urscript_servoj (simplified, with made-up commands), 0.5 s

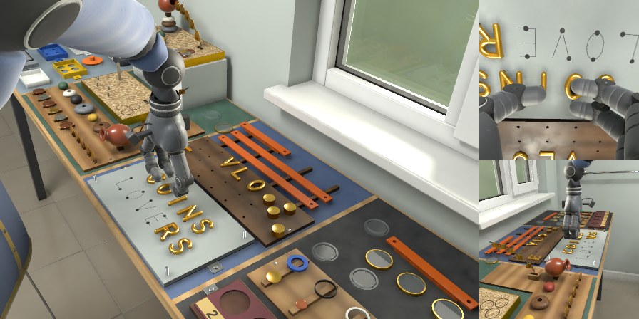R joints 140 11 -109 122 -52 38 84, 505 119 40, -3 3 -100, -53 85 4, 29, tips 0 -27 161, 15 24 160, -15 24 160. Torso joints 337. Base. Camera 596 -680 623, 6 83 -55, 100 -6 2
servoj([2.4509, 0.1895, -1.9096, 2.1218, -0.9063, 0.6569, 1.4628])
rq_move(207)
set_thumb([0.000, -0.027, 0.161])
set_index([0.015, 0.024, 0.160])
set_middle([-0.015, 0.024, 0.160])
set_torso([0.337])
set_base([0.000, 0.000, 0.0000])

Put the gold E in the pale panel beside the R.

servoj([2.4345, -0.0371, -1.8734, 1.9090, -0.9173, 0.6949, 1.5053])
rq_move(209)
set_thumb([0.000, -0.026, 0.159])
